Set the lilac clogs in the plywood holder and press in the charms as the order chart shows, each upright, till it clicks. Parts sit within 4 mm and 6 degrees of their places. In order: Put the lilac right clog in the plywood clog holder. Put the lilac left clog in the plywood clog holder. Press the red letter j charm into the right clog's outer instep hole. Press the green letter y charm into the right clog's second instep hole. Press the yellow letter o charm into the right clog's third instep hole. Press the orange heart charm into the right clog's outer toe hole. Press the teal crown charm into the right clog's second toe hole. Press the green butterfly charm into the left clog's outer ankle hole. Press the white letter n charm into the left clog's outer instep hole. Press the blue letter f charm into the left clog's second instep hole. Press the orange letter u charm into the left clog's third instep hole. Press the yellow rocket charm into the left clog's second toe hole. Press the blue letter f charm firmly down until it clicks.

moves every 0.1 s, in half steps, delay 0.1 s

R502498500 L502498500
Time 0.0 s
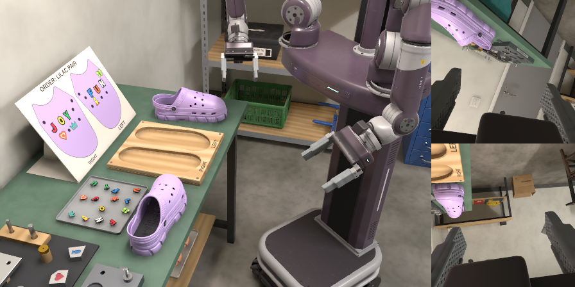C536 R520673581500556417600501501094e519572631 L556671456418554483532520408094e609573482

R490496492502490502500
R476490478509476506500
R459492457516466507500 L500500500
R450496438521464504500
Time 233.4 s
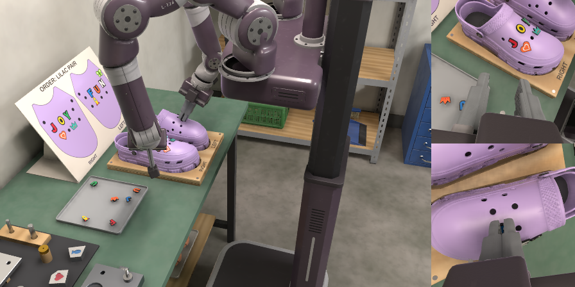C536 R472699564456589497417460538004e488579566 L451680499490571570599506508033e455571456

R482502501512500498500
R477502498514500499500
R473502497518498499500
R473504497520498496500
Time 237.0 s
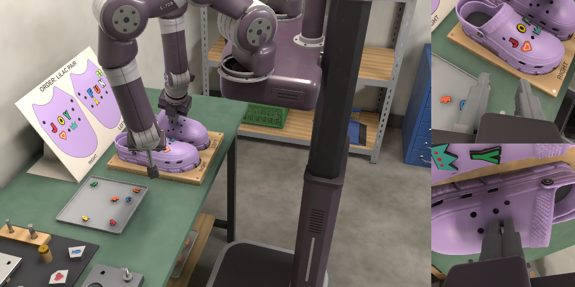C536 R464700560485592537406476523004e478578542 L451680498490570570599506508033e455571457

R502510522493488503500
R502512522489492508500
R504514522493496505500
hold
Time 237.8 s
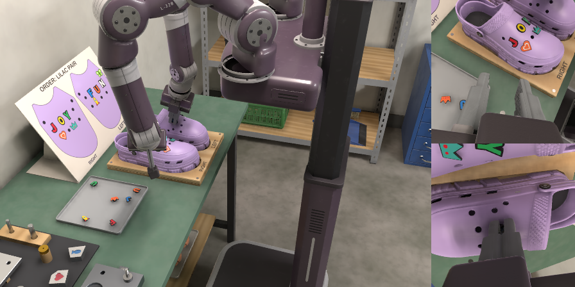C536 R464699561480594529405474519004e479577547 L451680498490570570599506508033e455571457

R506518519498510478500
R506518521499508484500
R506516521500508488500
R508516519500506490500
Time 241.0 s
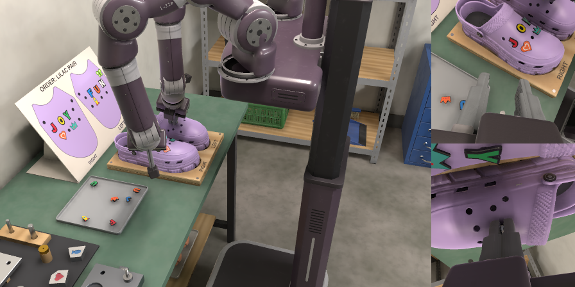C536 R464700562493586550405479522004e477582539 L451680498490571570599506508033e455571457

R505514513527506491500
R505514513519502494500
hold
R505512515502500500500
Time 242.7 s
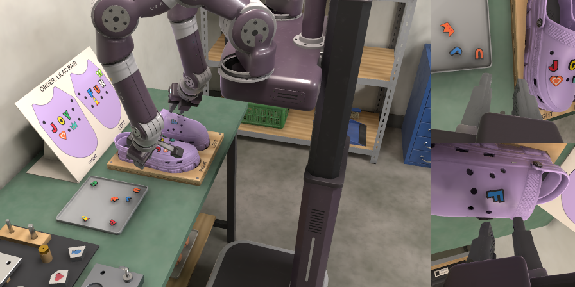C536 R467690566465581547406470481024e481575536 L445692498480586546541465584028e449574470

R530500539429530501500 L487536509490414467500
R525498536429538503500 L489534508490414471500
R523500534432542507500 L489534506491412475500
R521500537433544511500 L489536508492410479500
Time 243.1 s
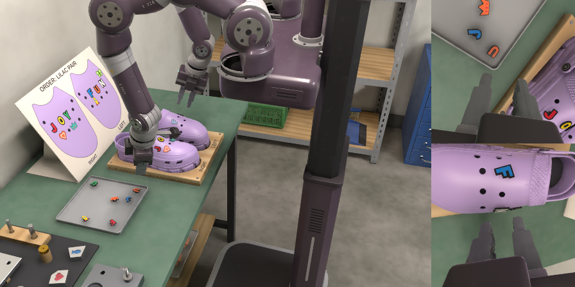C536 R473691575469595509406468514024e476569569 L442700500479594528476467591028e446578484

R522500539431544513500 L487534509493410483500
R524502540432542515500 L491534508493412485500
R525502544434534517500 L489536506490422481500
R525504546440524517500 L491540506489438474500
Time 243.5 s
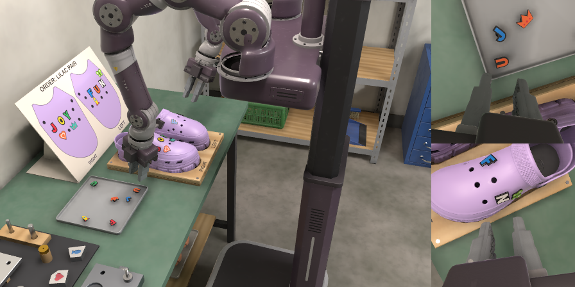C536 R478691582460588475419479555024e484574607 L439708502481598511421478557028e446583496

R522508543456504514500 L491538504489466472500
R518510533471488508500 L492536501491488475500
R510508519486486503500 L496522499497500484500
hold
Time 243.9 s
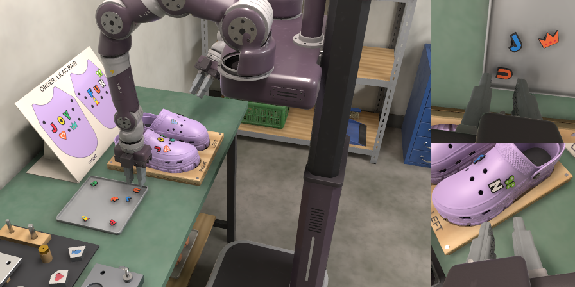C536 R482692591451572450424493565024e501584633 L437716503498600500405498532028e444590501

L499498496500500500500
R502498498 L502498498
hold
hold
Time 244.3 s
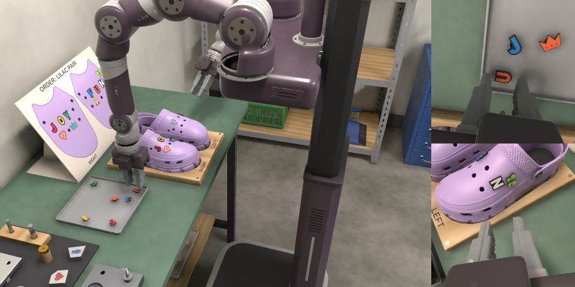C536 R482693592452571448422494563024e502585634 L437717503501600500405501532028e444591501

hold
hold
R501498496
L500500498
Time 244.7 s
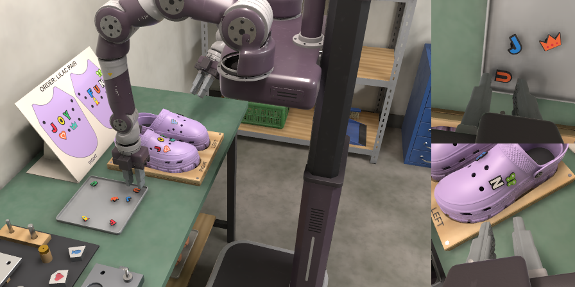C536 R482693592452571448422494563024e502585634 L437717503500600500405500532028e444591501

hold
hold
hold
L502512498
L502524498500498502500
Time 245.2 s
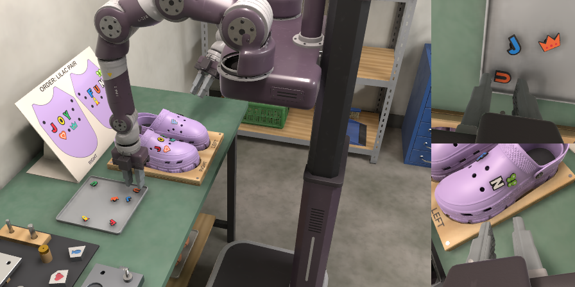C536 R482693591452571448422494563024e502585634 L436717503500600500405500532028e444591501

L502524498
L502518500
L502512500
L502508498
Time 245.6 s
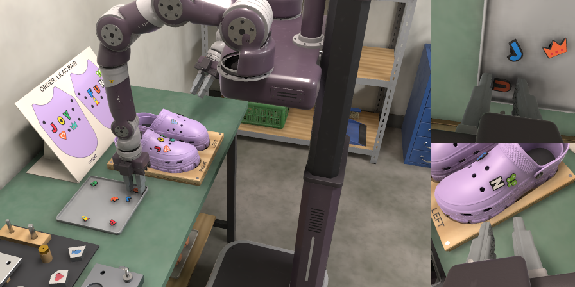C536 R482693591452571448422494563024e502585634 L436723503500600500405500531028e444596501

hold
hold
hold
L502500500500500500473
hold
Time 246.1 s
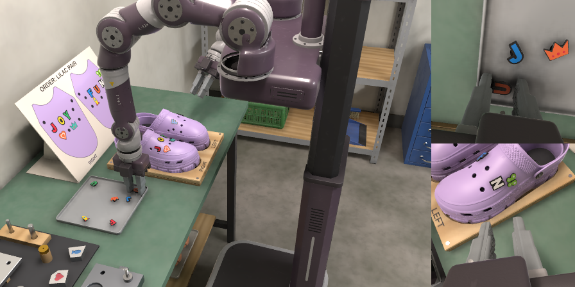C536 R482693591452571448422494563024e502585634 L436723503500600500405500531021e444597501

hold
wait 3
L502498500e508500499
L508484509500504502500
L514464520498512509500
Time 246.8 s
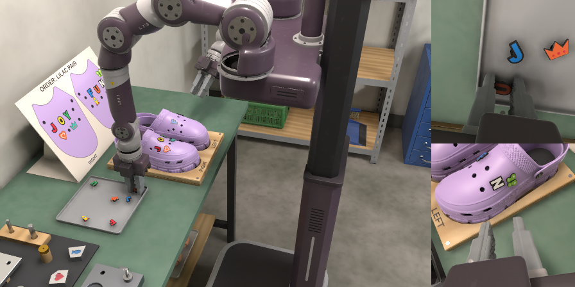C536 R482693592452571448422494563024e502585634 L436723503500600500405500531021e444597501

L517452525497534515500
R502498500 L515448526496560521500
L516450521497584517500
L514456518493596507500
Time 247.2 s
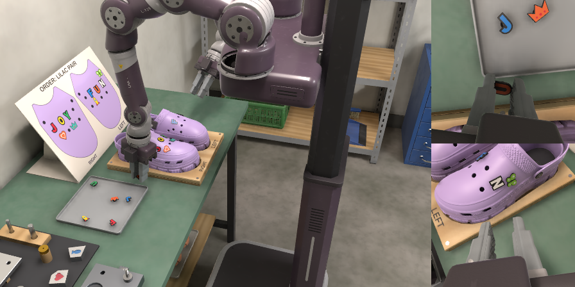C536 R482693592452571448422494563024e502585634 L439713509488599499420490559021e447589508

L511460516490602502500
L509458517490606502500
L512458518490606502500
L512458518490604502500
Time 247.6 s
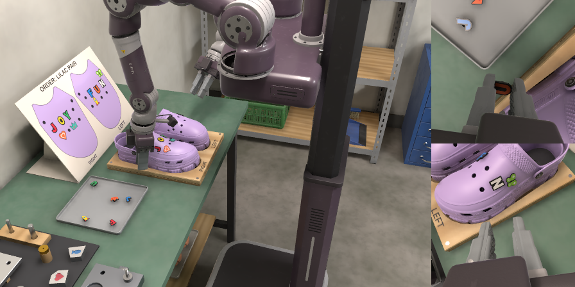C536 R482693592452571448422494563024e502585634 L442704513485599503491496600021e449578512

L514458518490604502500
L514460520490604502500
L517462523489604504500
L518466529491602504500
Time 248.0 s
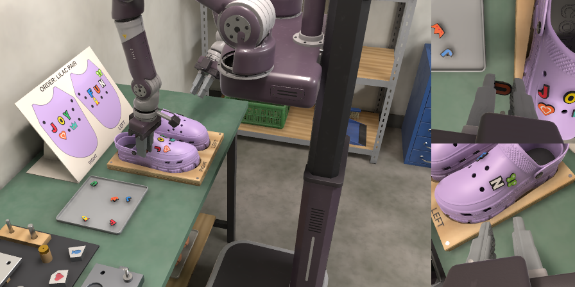C536 R482693592452571448422494563024e502585634 L444696517486599505554503584021e451572514

L524468540488594492500
L532472553484582479500
L538482560483560477500
L535492558485540485500
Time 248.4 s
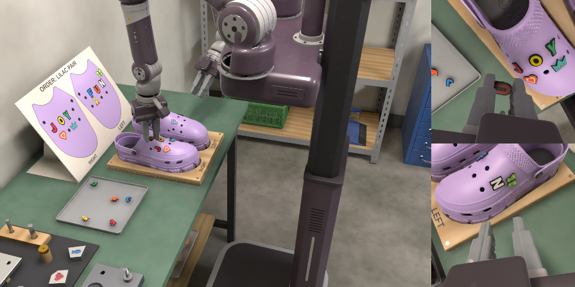C536 R482693591452571448422494563024e502585634 L450690527496600502594503535021e456565521

L535500554486530490500
L535502558486532503500
L546504571491540516500
L552506584498546523500
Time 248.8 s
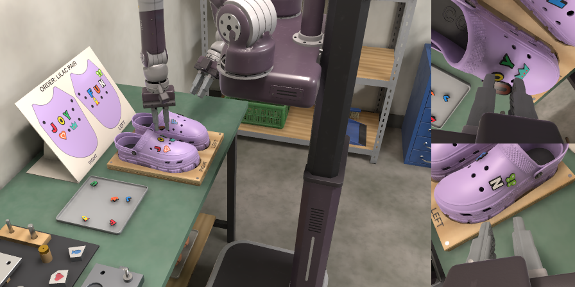C536 R482693592452571448422494563024e502585634 L459690542497600492600504506021e471566535

L558510591504548524500
L557514585510542520500
L551522576513534516500
L540524562514524510500
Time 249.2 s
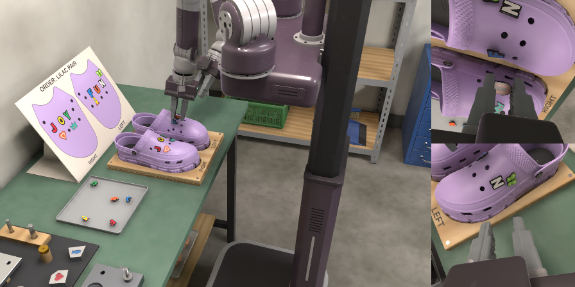C536 R482693592452571448422494563024e502585634 L469693559481598498596519479021e488570539

L530518551513516506500
L519508537511510504500e526520489
L509502517e514510489
L504500501504502499500
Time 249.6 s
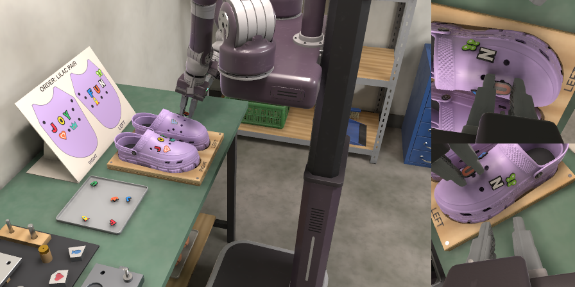C536 R482693592452571448422494563024e502585634 L474696569476597508592525471021e497577539

L502498498
hold
L499504492500498500500
L495512485500496500500
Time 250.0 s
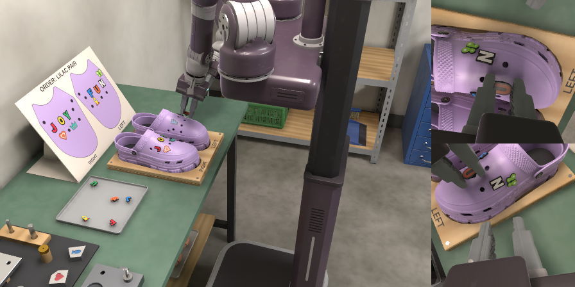C536 R482693592452571448422494563024e502585634 L474696569477597509592525471021e497577538

L492516481502496500500
L494514489
L497510494
L500510498
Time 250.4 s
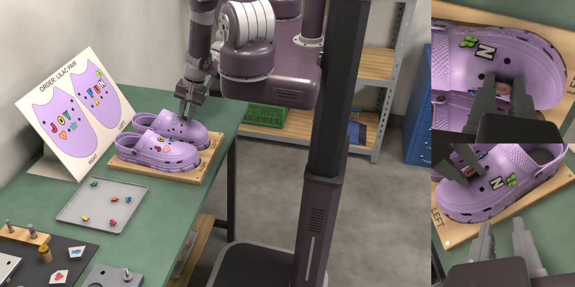C536 R482693592452571448422494563024e502585634 L473699567477597509593525473021e496580536

L500506500
L500504498
L500504498500500500500
hold
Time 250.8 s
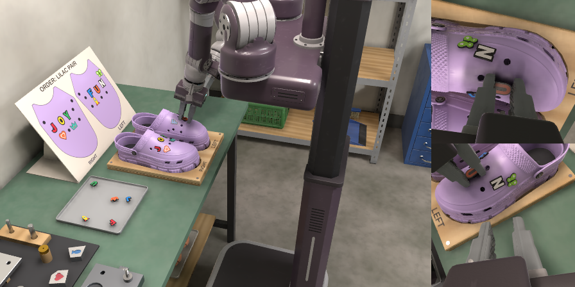C536 R482693592452571448422494563024e502585634 L473700567476597509593525473021e496581536

hold
L500502498
L500500498500500500510
L500500498500500500507
L502498498
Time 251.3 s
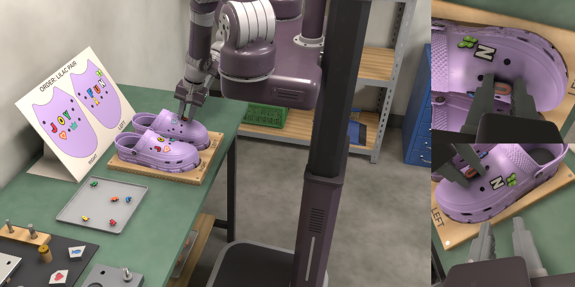C536 R482693592452571448422494563024e502585634 L473700567476597509593525473031e496581536

L506488497
L505480493
L493476475492496501500
L477474453484492503506
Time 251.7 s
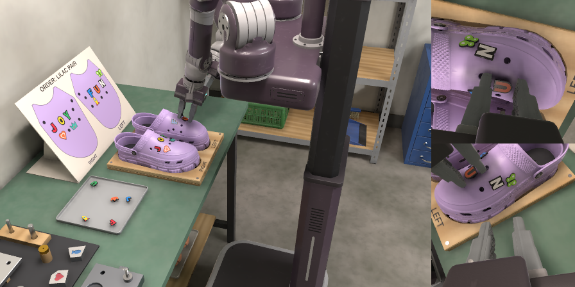C536 R482693592452571448422494563024e502585634 L473698567476597509593525473028e497579536

L459472434475490507500
L444474419467490508500
L436478410467494500500
R499498494502500500500 L432482407470496491500
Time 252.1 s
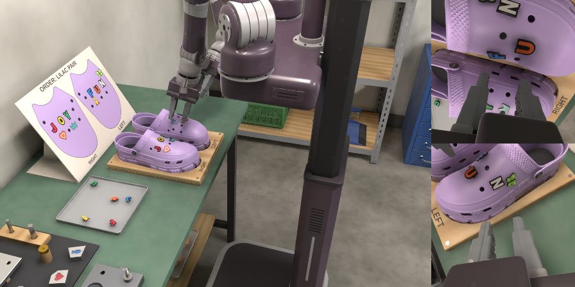C536 R482693592452571448422494563024e502585634 L465693555473596492594524475034e492574536

R494502477509494496500 L432486409477494486500
R488504459520488490504 L432488411483492483500
R484506446537482483500 L432492409488492482500
R483506442553478480500 L432498411493492483500
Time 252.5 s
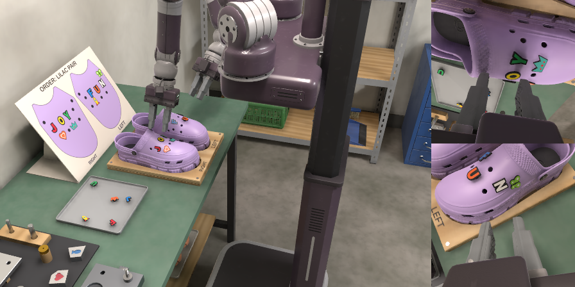C536 R481694588457576451420492559024e496583628 L451690536483595475596511475034e476571532

R485506440562476482500 L435508413497492484500
R487504441562474484500 L437518414501492484500
R487504441559478489500 L440528418505494485500
R485504442552484494500 L442538419508496488500
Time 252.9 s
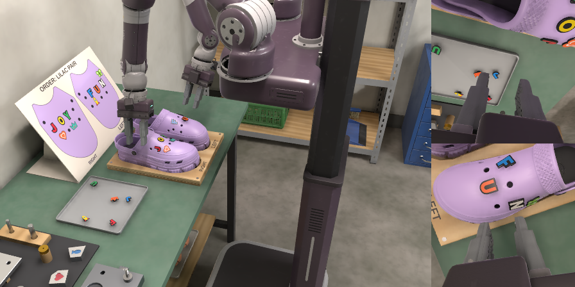C536 R477695576473594480410483539028e479573592 L437692518497596472598497480034e460572521

R486506450538494499500 L442542421511498492500
R491504461524502499500 L443544423513498495500
R494502479 L441544426516500499500
R499500494504502501500 L441546424516502501500
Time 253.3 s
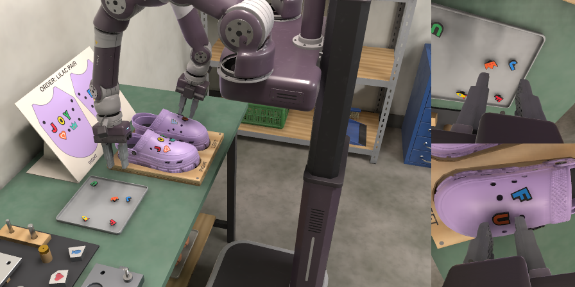C536 R475696566476597506407475527028e478572560 L425701501505598480598491482034e447581506

L443546423517506503500
L443544423517506505500
L448540430515508505500
L456536439514508508500
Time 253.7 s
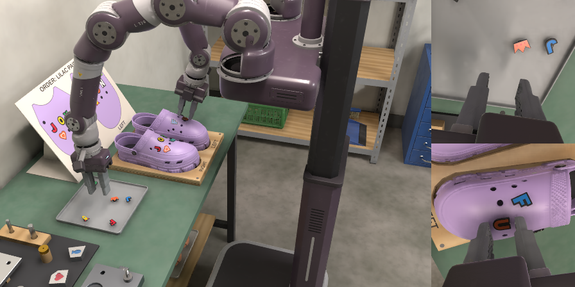C536 R474697565476597508407475527028e478572558 L413710485505600492597493478034e441592488

L464528452510508508500
L473520464507506507500
L484510481
hold
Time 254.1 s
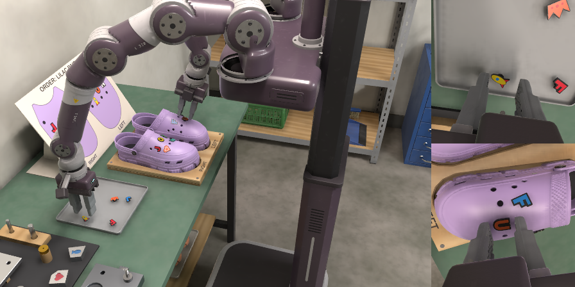C536 R474696565476597508407475527028e478572558 L405717474501600500596499472034e441601478

hold
hold
hold
hold
